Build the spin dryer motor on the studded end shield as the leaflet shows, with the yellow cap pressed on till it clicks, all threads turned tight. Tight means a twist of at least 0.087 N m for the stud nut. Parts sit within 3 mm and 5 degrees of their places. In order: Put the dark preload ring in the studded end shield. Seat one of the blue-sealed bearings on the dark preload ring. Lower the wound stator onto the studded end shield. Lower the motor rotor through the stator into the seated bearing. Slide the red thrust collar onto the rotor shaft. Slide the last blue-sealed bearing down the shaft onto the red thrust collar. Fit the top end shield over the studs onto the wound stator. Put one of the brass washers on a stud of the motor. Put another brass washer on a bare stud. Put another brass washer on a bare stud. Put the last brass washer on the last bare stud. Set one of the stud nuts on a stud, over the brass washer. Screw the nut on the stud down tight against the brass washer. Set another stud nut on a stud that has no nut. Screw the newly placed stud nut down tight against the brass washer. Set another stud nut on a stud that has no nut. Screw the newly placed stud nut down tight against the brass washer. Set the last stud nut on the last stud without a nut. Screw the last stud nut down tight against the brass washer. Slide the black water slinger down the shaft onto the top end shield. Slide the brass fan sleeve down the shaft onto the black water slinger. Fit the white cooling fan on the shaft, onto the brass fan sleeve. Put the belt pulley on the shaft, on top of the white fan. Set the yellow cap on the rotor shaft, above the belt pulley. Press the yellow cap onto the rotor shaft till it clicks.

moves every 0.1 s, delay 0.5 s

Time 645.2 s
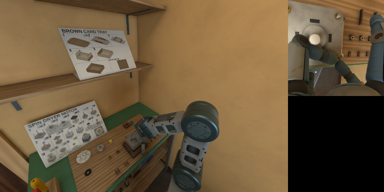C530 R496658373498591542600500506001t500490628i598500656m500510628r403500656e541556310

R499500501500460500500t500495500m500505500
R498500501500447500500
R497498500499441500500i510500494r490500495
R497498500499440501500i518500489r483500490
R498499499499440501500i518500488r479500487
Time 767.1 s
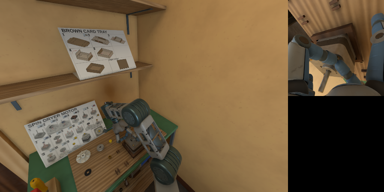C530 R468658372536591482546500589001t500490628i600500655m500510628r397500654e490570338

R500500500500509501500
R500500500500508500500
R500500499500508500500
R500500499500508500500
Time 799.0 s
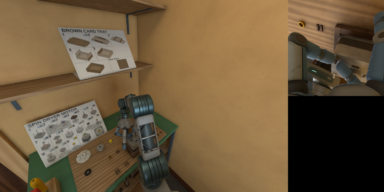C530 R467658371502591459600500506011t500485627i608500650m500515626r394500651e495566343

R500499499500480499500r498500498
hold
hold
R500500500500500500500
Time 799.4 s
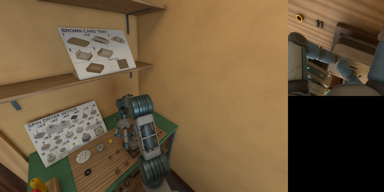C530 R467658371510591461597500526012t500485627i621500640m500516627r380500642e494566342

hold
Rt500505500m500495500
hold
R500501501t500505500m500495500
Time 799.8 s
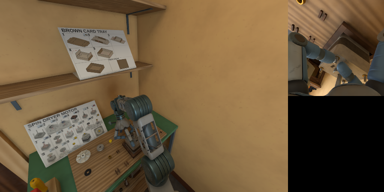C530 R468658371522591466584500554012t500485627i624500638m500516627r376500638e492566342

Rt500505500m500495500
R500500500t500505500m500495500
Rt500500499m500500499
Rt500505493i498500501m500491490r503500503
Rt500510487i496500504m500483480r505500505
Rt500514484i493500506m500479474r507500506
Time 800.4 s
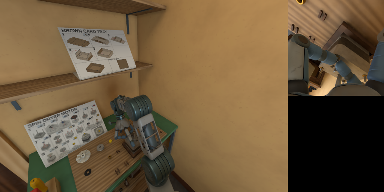C530 R468658371522591466584500554003t500489627i624500638m500511627r376500638e492567342

Ri493500505r507500505
Ri493500505r507500505
Ri493500505r507500505
Ri493500505r507500505
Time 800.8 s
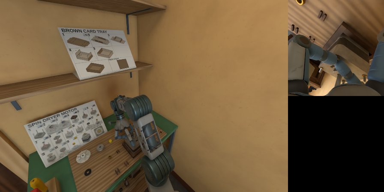C530 R467658371522591466584500554001t500490628i623500639m500511628r376500638e492567342

Ri493500505r507500505
Ri493500505r507500505
Ri493500504r507500504
Ri493500504r506500504
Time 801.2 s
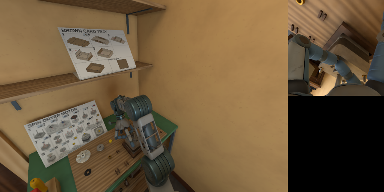C530 R468658371522591466584500554001t500490628i616500645m500510628r385500645e492567342

hold
R500500500500504500500i495500502r503500502
R500499500500508500500i496500502r500500499
R500499500500513500500
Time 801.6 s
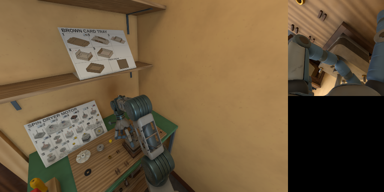C530 R468658371522591466584500554001t500490628i608500650m500510628r392500651e492567342

R500500500500517500500
R500500500500499500500i498500501r504500502
hold
hold
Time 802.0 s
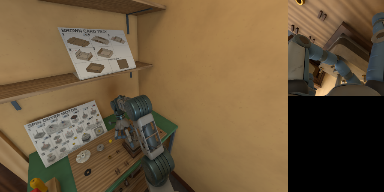C530 R467658371522591465585500553001t500490628i602500654m500510628r398500654e492567342

hold
R500500500
Rt500513485m500481477r501500500
Rt500507494m500490491
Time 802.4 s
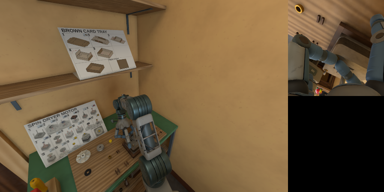C530 R467658371516591462592500538002t500490628i599500655m500510628r398500653e492566342

Rt500499500m500501500r499500500
Rt500497500m500503500r499500500
Rt500495500m500505500
Rm500505500
Rt500497500i513500493m500503500r488500493
Ri515500491r482500489
Ri515500491r482500488
Rt500503500i518500486m500498500r483500487
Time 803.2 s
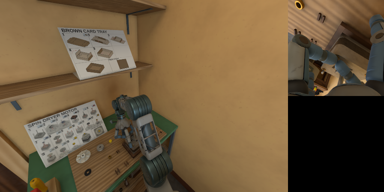C530 R467658371518591463589500545003t500489628i597500656m500511627r402500656e492566342

Rt500505500i514500489m500495500
R500500500501501500500t500505500
Rt500506499m500495500
R500499500500500500500t500506500m500495500
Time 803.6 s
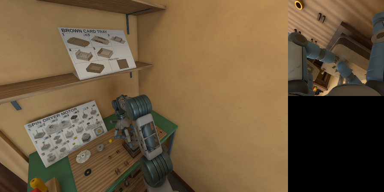C530 R467658371518591463589500545012t500484628i606500652m500515628r393500651e492566342

Rt500501499m500499499
Rt500506492i497500503m500490489r503500503
Rt500511485i494500505m500482478r506500505
Rt500514482i493500506m500479473r507500506
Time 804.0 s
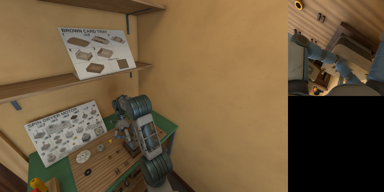C530 R467658371518591464590500545004t500489628i622500639m500512628r377500639e492566342

Rt500514483i493500505m500479474r507500505
Rt500515483i493500505r507500505
Ri493500505r507500505
Ri493500505r507500505
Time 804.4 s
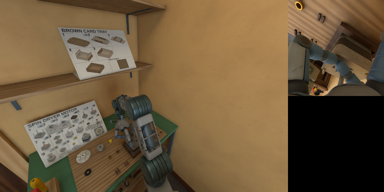C530 R467658371518591464590500545002t500490629i624500638m500511629r377500639e492566342

Ri493500505r507500505
Ri493500504r507500504
Ri493500504r507500504
Ri492500504r507500504
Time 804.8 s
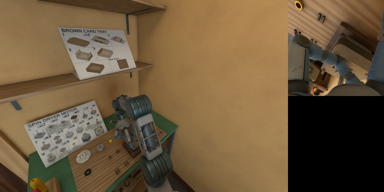C530 R467658371518591464589500545001t500490628i615500645m500511628r385500645e492566342

Ri493500504r507500504
R500500500500503500500
R500500500500508500500
R500500500500514500500
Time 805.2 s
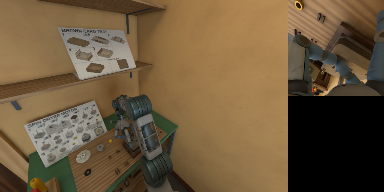C530 R467658371518591464589500545001t500490628i607500651m500511628r393500651e492566342

R500500500500519500500
R500500499500517500500
R500500499500512500500
R501500499500509500500t500512487i499500500m500482480
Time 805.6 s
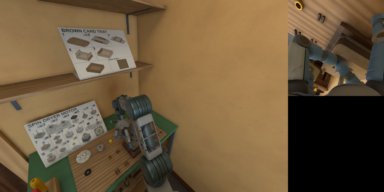C530 R467658371518591463590500543001t500490628i599500655m500511628r401500655e492566342

R500501499500508500500
R500501499500507500500
R500501499500507500500
R500501499500505500500
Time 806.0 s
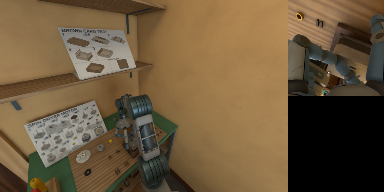C530 R467658371509591460598500522000t500493626i598500656m500508625r402500656e493566342

hold
hold
Rt500509491m500487487
Rt500502498m500497497
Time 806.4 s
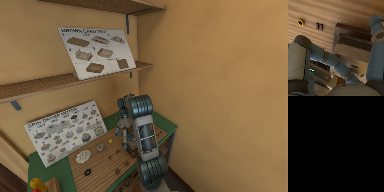C530 R467657371504591460600500510000t500492626i597500656m500508625r402500656e494566342

Rt500498500m500502500
Rt500496500m500504500
Rt500493500i503500498m500506500r497500498
Rt500493501i513500493m500507502r486500492
Rt500496501i515500491r482500489
Ri519500488m500502502r481500487
R500500500500498500500i515500489
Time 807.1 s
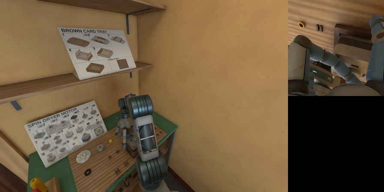C530 R467657371502591460600500505000t500492626i597500656m500508625r402500656e494565342

R500500500500486500500i512500491r491500492
R501500500500473500500r494500495
R501500500500467499500i504500497
R500500500500468499500
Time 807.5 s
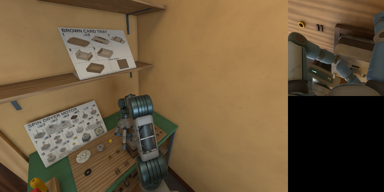C530 R467658371502591460600500505011t500485627i607500651m500515626r392500650e494565342

R499500500500480500500
hold
hold
hold
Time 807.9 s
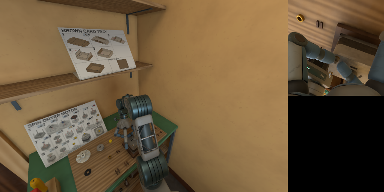C530 R467658371508591460598500520012t500484627i621500640m500515627r379500641e493566342

Rt500505500m500495500
hold
Rt500505500m500495500
Rt500505500m500495500
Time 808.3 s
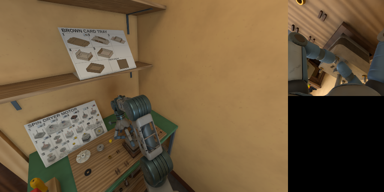C530 R468658371521591465585501553012t500484627i624500638m500515628r376500638e491566341

Rt500505500m500495500
Rt500502498m500496496
Rt500507491i497500503m500487486r503500503
Rt500512484i494500505m500481475r506500505
Rt500514483i493500506m500479473r507500506
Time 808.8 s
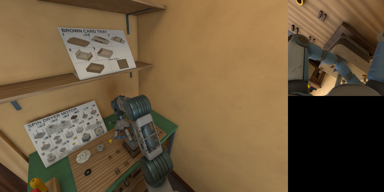C530 R467658371521591465585500553003t500489627i624500638m500511628r376500638e491566341

Ri493500506r507500506
Ri493500505r507500505
Ri493500505r507500505
Ri493500505r507500505
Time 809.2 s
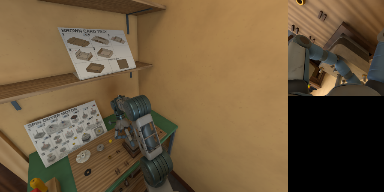C530 R467658371521591465585500553001t500490628i623500639m500510628r376500639e491566341

Ri493500505r507500505
Ri493500505r507500505
hold
Ri499500500r501500500
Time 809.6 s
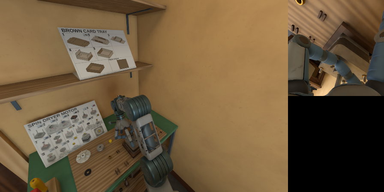C530 R467658371522591465585500553001t500490628i616500645m500510628r384500645e491566341

R500500500500503500500i503500498r497500498
R500500500500508500500e504500502
R500500500500513500500i498500501r502500501
R500500500500517500500i498500501r502500501
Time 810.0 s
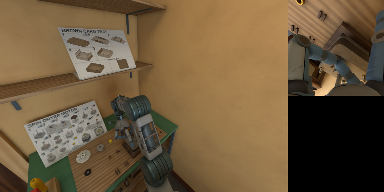C530 R467658371522591465585500553001t500490628i607500651m500510628r393500651e491566341

R500500500500497500500
Rt500515483i498500501r502500501
Ri497500501m500479474r503500501
hold
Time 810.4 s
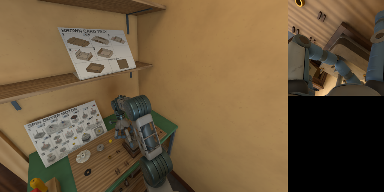C530 R467658371520591464588500548001t500490628i607500651m500510628r392500651e492566342

Ri497500502r503500502
Rt500512488i497500501m500483481r503500501
Rt500504496i500500501m500493494r500500501
Rt500499500i502500499m500501500r498500499
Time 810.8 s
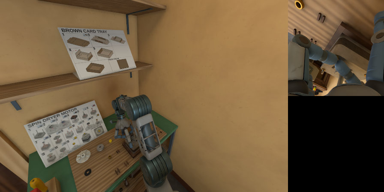C530 R467658371519591464589500546001t500490628i605500652m500510628r395500652e492566342

Rt500496500i502500499m500504500r498500499
Rt500495500m500506500
Ri502500499m500505500r498500499
Ri511500493r489500493
Ri513500492r487500492
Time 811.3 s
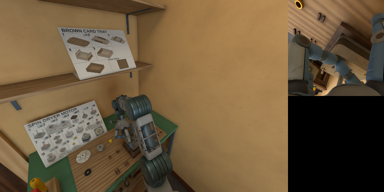C530 R467658371519591464589500546001t500490628i601500654m500510628r399500654e492566342

Ri511500492r489500492
Rt500505500i514500489m500495500r486500489
hold
R500500499500501500500t500505500m500495500
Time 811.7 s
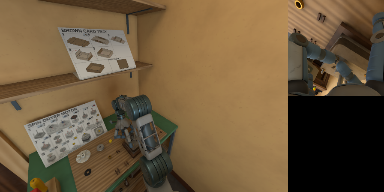C530 R467658371519591464589500546010t500485628i603500654m500515628r397500653e492566342

Rt500505499m500494499
Rt500505499m500494499
Rt500503497m500495495r501500500
Rt500508490i497500503m500487485r503500503
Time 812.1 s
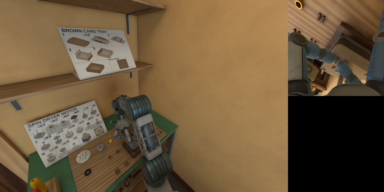C530 R467658371519591464589500546012t500485628i615500646m500516628r385500646e492566342

Rt500513484i494500506m500480475r507500506
Rt500514483i493500506m500479473
Ri492500506r507500505
Ri493500506r507500505
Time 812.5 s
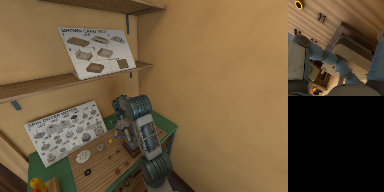C530 R467658371518591464589500545001t500490629i624500638m500511629r376500638e492566342

Ri493500505r507500505
Ri493500505r507500505
Ri494500504r507500505
Ri494500504r507500504
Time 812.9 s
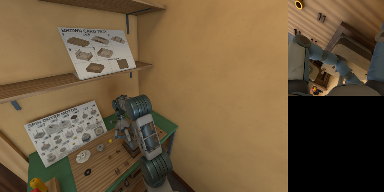C530 R467658371519591464589500546001t500490628i620500642m500511628r380500642e492566342

Rr507500504
hold
Rr506500503
R500500500500505500500
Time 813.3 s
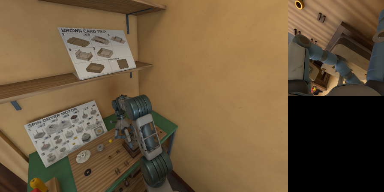C530 R467658371519591464589500546001t500490628i611500649m500511628r389500648e492566342

R500500500500511500500
R500500500500517500500t500515483r503500501
R500500500500520500500
R500500499500516500500
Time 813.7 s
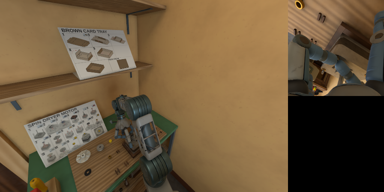C530 R467658371519591464589500546001t500490628i605500652m500511628r397500653e492566342

R500500500500498500500
hold
hold
hold
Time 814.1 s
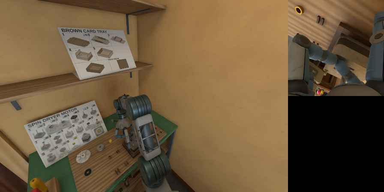C530 R467658371513591461595500533002t500490628i605500653m500511628r401500655e492566342

hold
Rt500513485m500481478
Rt500506494m500491492
Rt500499500m500501500
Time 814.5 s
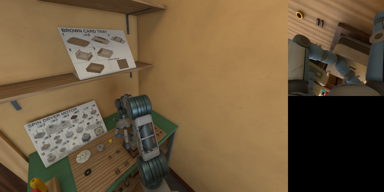C530 R467658371511591461596500527002t500490629i605500653m500511628r403500656e492566342

Rt500497500m500503500
Rt500495500m500505500
Rt500495500m500505500
Ri509500494r488500494
Rt500499499i514500490m500501499r482500490
R500498500501500500500i513500490r484500491
R502486500504500501500i510500491r486500490
R506475502507499502500i507500494r489500491
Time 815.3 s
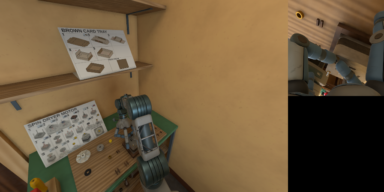C530 R467658371511591461596500527008t500486629i605500653m500514628r403500656e492566342

R520481512506495503500i505500495r491500492
R534495523503491503500i504500497
R541504529505490504500
R542507527508489505500
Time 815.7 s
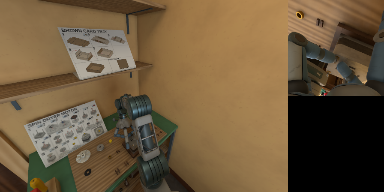C530 R467657371511591461596500527012t500484628i616500645m500516628r388500648e492566341

R542507525510489506500
R542508527510489506500r499500500
R542510528510489507500
R540514526510489507500
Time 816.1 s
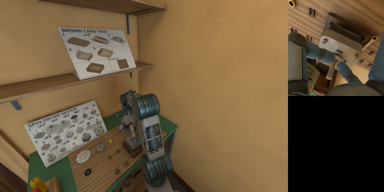C530 R478651378509595470593502536012t500484628i624500638m500516627r377500639e500562337

R535521521509489507500
R527528516507490507500
R516528510506493506500e518505510
R506523504505495505500
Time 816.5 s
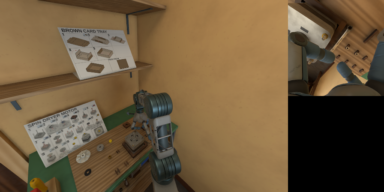C530 R493654389505598483587505549012t500484628i624500638m500516627r376500638e512561338

R501513501503497503500
hold
hold
hold
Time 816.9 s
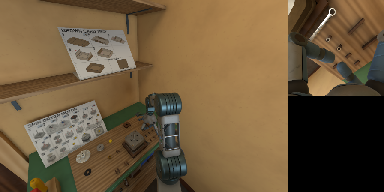C530 R509665399495600496576507564012t500484628i624500638m500516627r376500638e523562340

R500510499
R500520499
R500521500
R500516500
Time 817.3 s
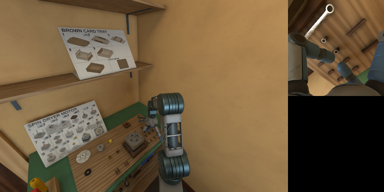C530 R510670400491600499573507568012t500484628i624500638m500516627r376500638e526563342

R500509500
hold
hold
hold
